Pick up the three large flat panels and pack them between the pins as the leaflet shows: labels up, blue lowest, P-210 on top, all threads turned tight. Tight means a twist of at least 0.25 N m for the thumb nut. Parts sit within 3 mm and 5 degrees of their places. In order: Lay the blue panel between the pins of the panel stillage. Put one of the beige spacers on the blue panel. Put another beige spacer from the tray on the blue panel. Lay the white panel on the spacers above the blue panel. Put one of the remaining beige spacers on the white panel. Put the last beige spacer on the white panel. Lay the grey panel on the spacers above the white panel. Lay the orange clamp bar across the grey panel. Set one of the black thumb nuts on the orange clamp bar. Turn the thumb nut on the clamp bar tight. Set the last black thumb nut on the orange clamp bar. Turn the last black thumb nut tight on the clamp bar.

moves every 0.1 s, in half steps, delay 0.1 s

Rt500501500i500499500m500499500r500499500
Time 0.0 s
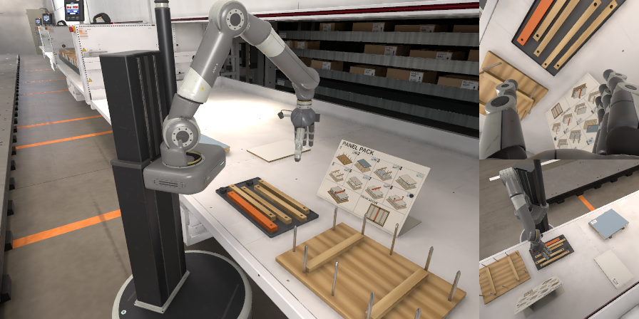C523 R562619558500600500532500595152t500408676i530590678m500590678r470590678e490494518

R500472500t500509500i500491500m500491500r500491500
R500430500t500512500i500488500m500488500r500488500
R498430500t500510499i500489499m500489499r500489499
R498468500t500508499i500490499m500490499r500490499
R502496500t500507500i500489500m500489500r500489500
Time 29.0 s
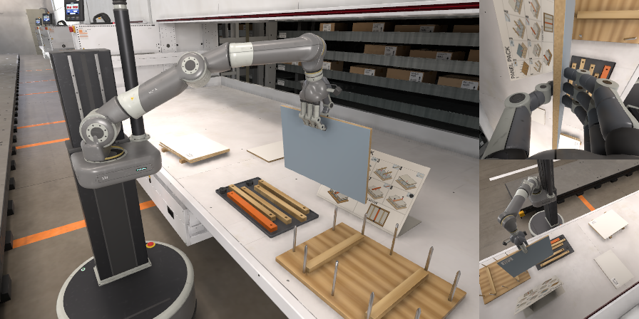C523 R576584534525595518423531444007t500485676i530516678m500516678r470516678e459534530

B559500501
B556500501
B554500500
B551500500
B548500501
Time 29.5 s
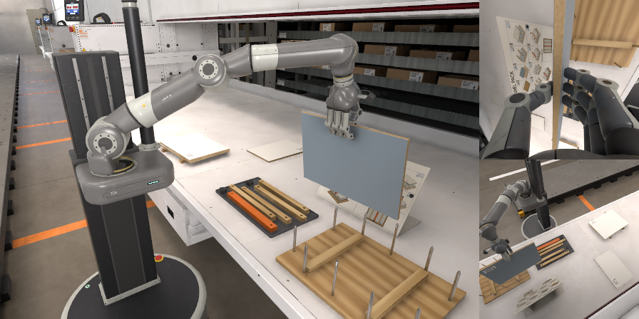C523 R592584508525595518423531444007t500485676i530516678m500516678r470516678e476534503

B546500501
B543500501
B540500500
B537500500
B533500500
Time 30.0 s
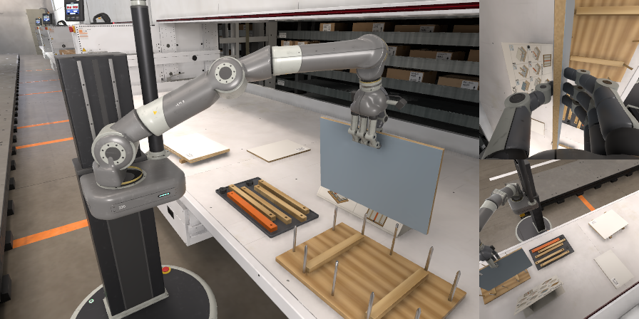C523 R606584489525595518423531443007t500485676i530516678m500516678r470516678e490534483

B530500500
B527500501
B524500501
B520500500
B516500500
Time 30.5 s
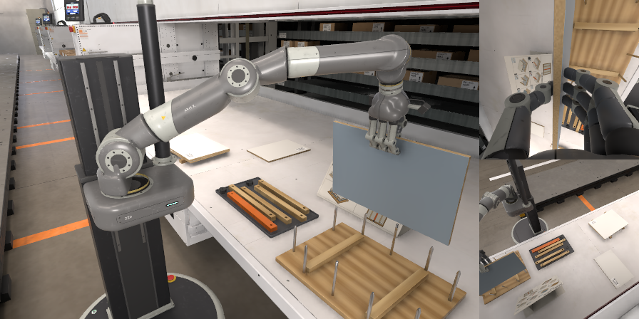C523 R614584476525595518424531443007t500485676i530516678m500516678r470516678e499534469

B513500500
Rt500520489i500492497r500492498 B510500500
B506500500
hold
hold
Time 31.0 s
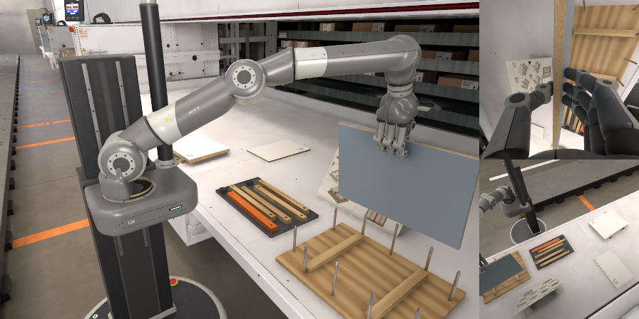C523 R617584472524595518424531443007t500486676i530516678m500516678r470517678e502534464

hold
hold
R496512480502504500500
R497534466502506500500
R500556473502504500500
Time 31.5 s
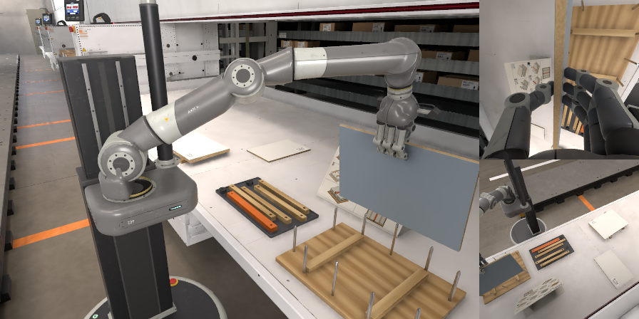C523 R616587469524595518422531445007t500486675i530516678m500516678r470516678e502534464

R505566493
R506572507
R506570509
R505566505
R504562501
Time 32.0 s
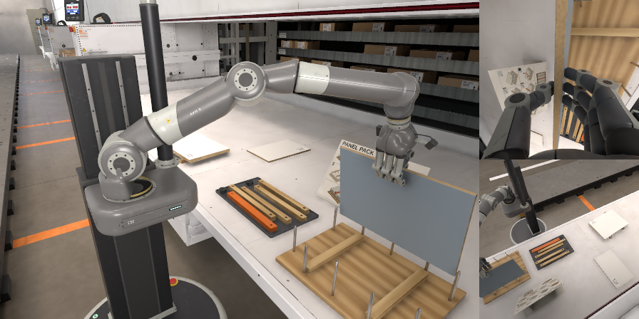C523 R618607469524595519422530446007t500486675i530516678m500516678r470517678e503536465

R502544502
R500528502
R500506502
hold
hold
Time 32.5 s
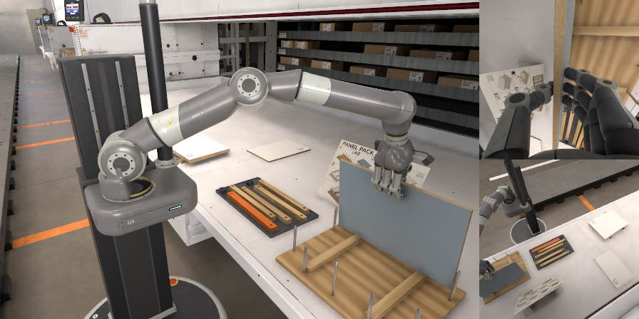C523 R619617469524595518422531446007t500486675i530516678m500516678r470516678e505540466

R500502500t500510495i500496498m500495498r500495498
Rt500501500i500499500m500499500r500499500
Rt500499500i500502500m500502500r500502500
Rt500498500i500503500m500503500r500503500
Rt500497499i500504500m500504500r500504500
Rt500491499i500508500m500508500r500508500
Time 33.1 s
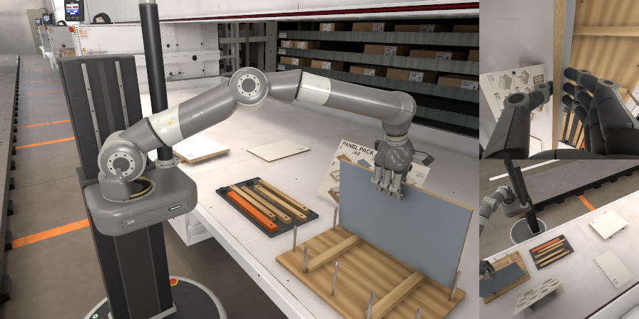C523 R619617469525595519422531446011t500483676i530518678m500518678r470518678e504540466

Rt500487500i500511500m500511500r500511500
Rr500508500
hold
hold
Rt500498500
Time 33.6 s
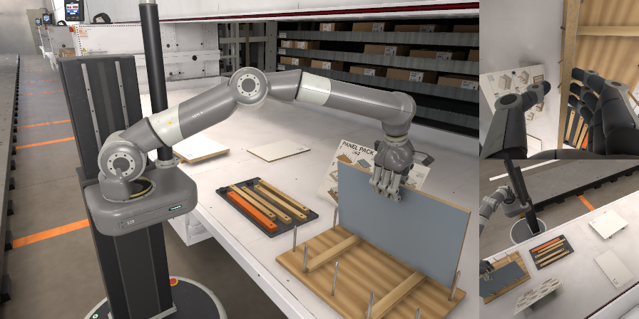C523 R619618469525595519422531446035t500471676i530530678m500530678r470530678e504540466

hold
Rr500500499
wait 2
R487496523r500499500
R473492547
R470488560498500498500
R472492553
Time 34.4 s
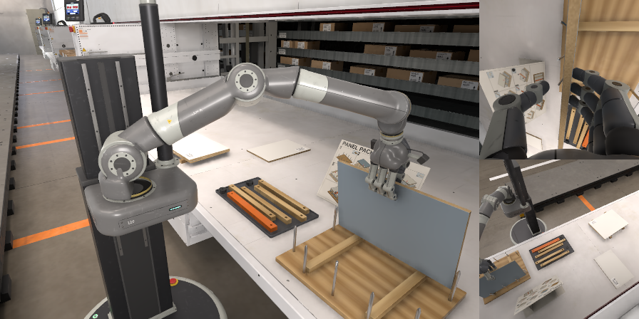C523 R617617474525595519422531446038t500469676i530530678m500531678r470530678e502536469

R482496532r500498500
R490498508500500500500
R481500488505500493500m500499500
R464504475511500485500i500498500m500498500
R449508464513500483500
